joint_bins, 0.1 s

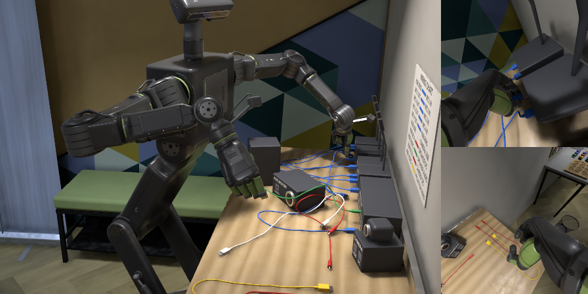R joints 119 95 -107 125 -109 73 -83, 424 -391 289, 28 46 -84, 60 -77 -22, 8, tips 18 31 106, 18 64 108, 6 44 74, -10 40 66, -21 39 60. L joints 87 70 -121 88 -124 80 -38, 400 572 51, 9 6 -99, 33 -94 -3, 9, tips 14 -30 124, 23 -54 125, 6 -54 124, -10 -43 56, -22 -42 51. Torso joints 462. Base. Camera 823 -1386 794, -43 84 -35, 89 45 0

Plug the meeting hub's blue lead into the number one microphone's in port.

128 128 128 128 128 128 128 21 128 128 128 128 128 128 128 128 128 128 128 128 128 128 128 128 127 128 126 129 128 127 0 128 128 128 128 128 128 128 128 128 128 128 128 128 128 128 128 128 128 128
